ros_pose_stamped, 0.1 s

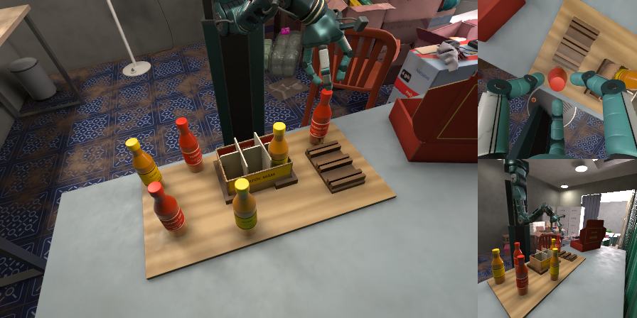R 324 288 1033, 22 26 -94, 36 -92 -17, 44, tips 0 -30 152, 26 15 152, -27 15 152. Base. Camera 913 137 1398, -65 -12 -75, -8 99 -8
pose: {position: {x: 0.3240, y: 0.2882, z: 1.0335}, orientation: {x: -0.970, y: -0.169, z: -0.132, w: 0.113}}
gripper: {position: 0.0442}
thumb: {thumb_x: 0.0000, thumb_y: -0.0300, thumb_z: 0.1524}
index: {index_x: 0.0261, index_y: 0.0151, index_z: 0.1524}
middle: {middle_x: -0.0268, middle_y: 0.0155, middle_z: 0.1521}
base: {forward: 0.0000, left: 0.0000, turn_left: 0.000}

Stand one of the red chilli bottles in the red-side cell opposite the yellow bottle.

pose: {position: {x: 0.3240, y: 0.2883, z: 1.0255}, orientation: {x: -0.970, y: -0.169, z: -0.132, w: 0.113}}
thumb: {thumb_x: 0.0000, thumb_y: -0.0300, thumb_z: 0.1523}
index: {index_x: 0.0260, index_y: 0.0149, index_z: 0.1524}
middle: {middle_x: -0.0268, middle_y: 0.0158, middle_z: 0.1521}
base: {forward: -0.0002, left: 0.0000, turn_left: 0.000}
